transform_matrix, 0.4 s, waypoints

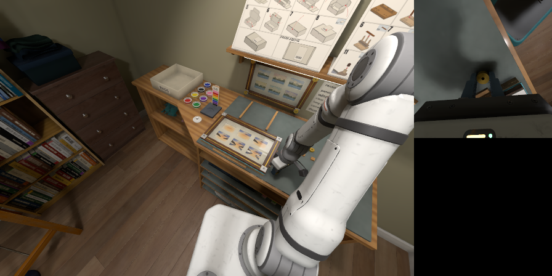R 417 -52 844, 0 0 -100, -69 72 0, 25. Base. Camera -4 173 1526, 59 19 -78, 30 -95 0
matrix: -0.723 -0.691 -0.002 0.417 -0.691 0.723 0.000 -0.052 0.001 0.001 -1.000 0.844; gripper: 0.025
base: 0.000 0.000 0.000

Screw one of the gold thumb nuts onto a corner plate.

matrix: -0.715 -0.699 0.003 0.418 -0.699 0.715 -0.003 -0.050 0.000 -0.004 -1.000 0.863; gripper: 0.016
